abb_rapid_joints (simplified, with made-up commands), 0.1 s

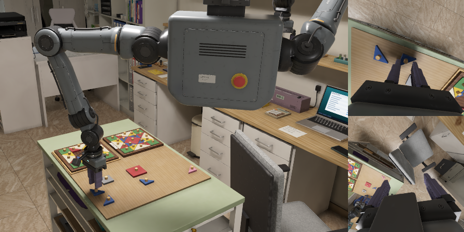R joints 140 29 -129 98 -75 40 149, 496 -219 531, 0 0 -100, 0 -100 0, 94. L joints 10 95 -103 120 3 -26 53, 22 462 60, 0 1 -100, 57 82 0, 30. Torso joints 709. Base. Camera -1138 -34 866, 91 15 -39, 17 -99 2
T_ROB_R: MoveAbsJ [140.3,29.5,-128.6,98.3,-75.0,40.4,149.3], v10, fine, tool0;
T_ROB_R: g_MoveTo 94.0;
T_ROB_L: MoveAbsJ [10.1,94.8,-103.3,120.0,3.4,-25.6,53.0], v10, fine, tool0;
T_ROB_L: g_MoveTo 30.0;
Set_torso [708.5];
Set_base [0.0,0.0,0.0];

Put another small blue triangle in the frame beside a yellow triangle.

T_ROB_R: MoveAbsJ [140.3,29.5,-128.6,98.2,-75.0,40.4,149.2], v10, fine, tool0;
T_ROB_L: MoveAbsJ [10.0,92.5,-103.2,117.8,3.5,-25.6,53.4], v100, fine, tool0;
Set_base [-0.1,0.0,0.0];
